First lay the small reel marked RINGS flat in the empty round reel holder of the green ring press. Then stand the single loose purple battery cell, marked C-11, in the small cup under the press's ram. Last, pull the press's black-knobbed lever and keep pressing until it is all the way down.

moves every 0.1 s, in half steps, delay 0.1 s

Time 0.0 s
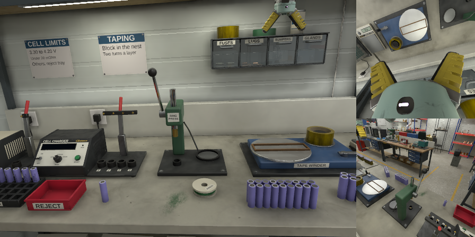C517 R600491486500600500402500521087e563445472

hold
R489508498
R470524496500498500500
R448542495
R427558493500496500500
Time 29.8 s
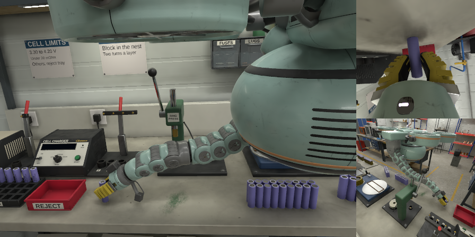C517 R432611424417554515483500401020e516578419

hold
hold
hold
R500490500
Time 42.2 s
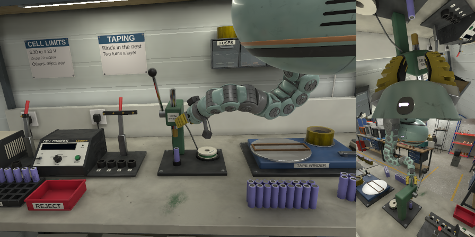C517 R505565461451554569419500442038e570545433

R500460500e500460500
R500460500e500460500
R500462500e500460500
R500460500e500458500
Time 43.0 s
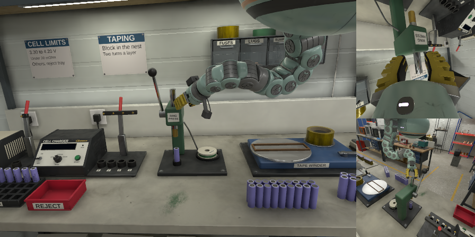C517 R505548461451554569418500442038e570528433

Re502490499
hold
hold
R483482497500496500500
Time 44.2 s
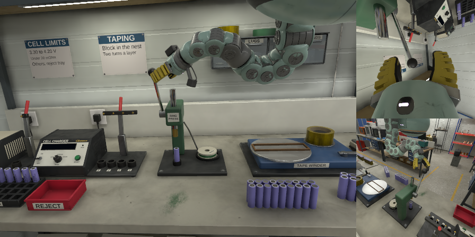C517 R485520462429551549445504416061e556517440

R485458523506460498500
R491466521506462498500
R492470520506462501500
R496478522506460501500
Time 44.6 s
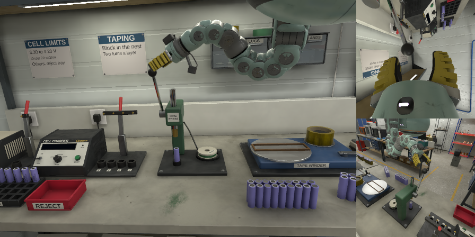C517 R482512467418550530471509405061e556514449

R501484522506460501500
R503492522506460498500
R508502521506460498500
R515510521504460499500
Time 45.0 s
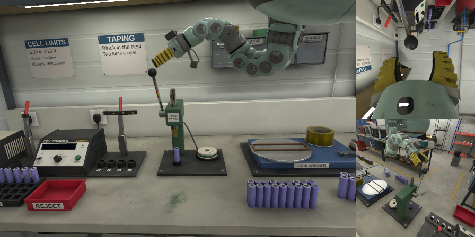C517 R483510472413549507499513401061e558512459

R518516522504462499500
R514518520506462501500
R509518513506462501500
R502514506504470499500
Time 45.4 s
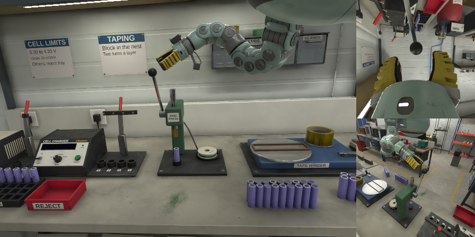C517 R486514476414549485527517405061e561512467

R498508504504478499500
hold
hold
hold
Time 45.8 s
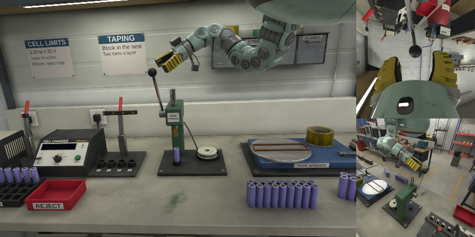C517 R486515476416550477536518409061e559511470

hold
R486510498
R471518494
R461524490
R459524490
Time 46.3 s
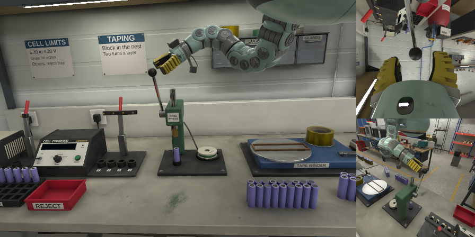C517 R483517475416550477536518408061e557512469

R463522492500500500500
R474516494
R486506498
hold
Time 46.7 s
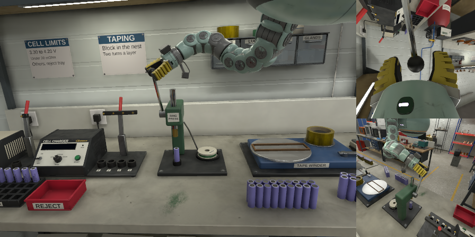C517 R475522473417550476537518409061e551513467

hold
R500500500500500500460
R500500500500500500460
R500500500500500500460
hold
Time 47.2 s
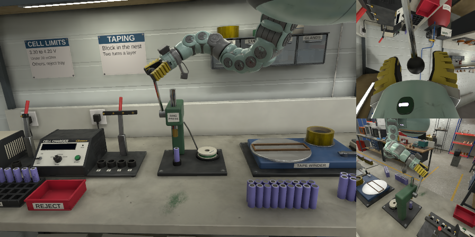C517 R475522473417550477536518409060e551513467

R500500500500500500460
R500500500500500500460
R500500500500500500460
R500500500500500500463
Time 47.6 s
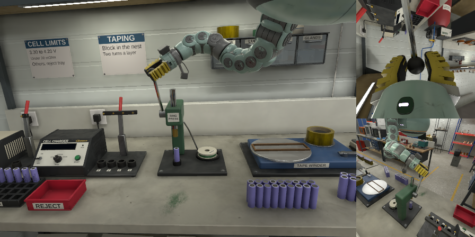C517 R475522473417550477536518409029e551513467

hold
hold
R502500499503500500500
R500502490507500500500
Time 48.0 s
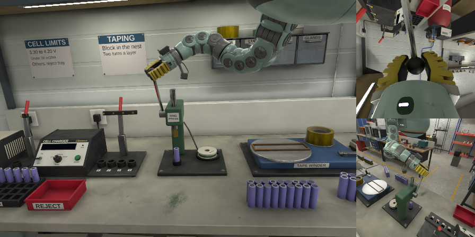C517 R475522473417550477536518409026e551513467

R498506477516500498500
R498516455528498498500e512506472
R496526439537498496500
R497534433538498495500
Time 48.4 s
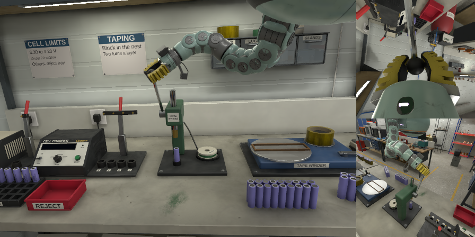C517 R474524467417555488536535413025e553514462

R498538435538498495500
R499544437538498495500
R499548440538498495500
R501552443537498493500
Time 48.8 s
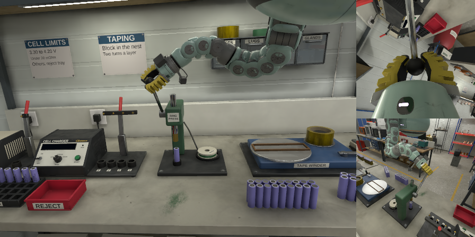C517 R472531457418557505537559428024e554517453

R502554447535498495500
R504558451537500496500
R505564455538500495500
R506566459537500493500
